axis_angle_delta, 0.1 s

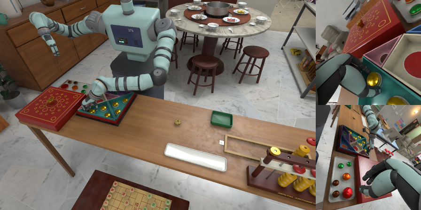R 298 -404 221, -1 0 -100, 63 77 -1, 12, tips 13 27 104, 18 52 105, 3 52 105. L 509 -79 27, 0 0 -100, -50 86 0, 24, tips 13 -13 104, 12 -64 106, 6 -37 56. Base. Camera 1030 500 727, -68 -23 -70, -32 95 -1

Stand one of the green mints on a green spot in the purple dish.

right position: 0.0 0.0 0.0; rotation: -0.93 -0.35 -0.06 0.1; gripper: 1.3; thumb: 0.0 -0.2 0.1; index: 0.0 0.3 0.0; middle: 0.0 -0.1 0.0
left gripper: 2.3; thumb: 0.0 -0.1 0.0; index: 0.0 -0.1 0.0; middle: -0.1 0.0 0.5
base: 0.0 0.0 0.0
